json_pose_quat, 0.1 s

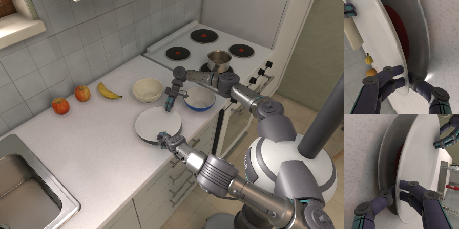R 380 -372 43, 31 75 -59, 23 54 81, 0, tips 0 -8 95, 8 1 95, -8 0 95. L 402 -209 43, 45 -67 -59, -4 65 -76, 0, tips 0 10 95, 8 -3 95, -8 2 93. Camera 324 386 812, 3 -69 -72, -100 -4 -1
{"right": {"position": [0.380, -0.372, 0.043], "rotation": [0.085, 0.176, 0.873, 0.447], "gripper": 0.000, "thumb": [0.000, -0.008, 0.095], "index": [0.008, 0.001, 0.095], "middle": [-0.008, 0.000, 0.095]}, "left": {"position": [0.402, -0.209, 0.043], "rotation": [0.205, -0.115, 0.885, -0.403], "gripper": 0.000, "thumb": [0.000, 0.010, 0.095], "index": [0.008, -0.003, 0.095], "middle": [-0.008, 0.002, 0.093]}}

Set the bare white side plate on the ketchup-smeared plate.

{"right": {"position": [0.379, -0.371, 0.041], "rotation": [0.081, 0.177, 0.874, 0.445], "thumb": [0.000, 0.016, 0.077], "index": [0.008, -0.017, 0.083], "middle": [-0.008, -0.016, 0.083]}, "left": {"position": [0.401, -0.210, 0.040], "rotation": [0.202, -0.116, 0.887, -0.399], "thumb": [0.000, -0.014, 0.078], "index": [0.008, 0.018, 0.080], "middle": [-0.008, 0.013, 0.085]}}
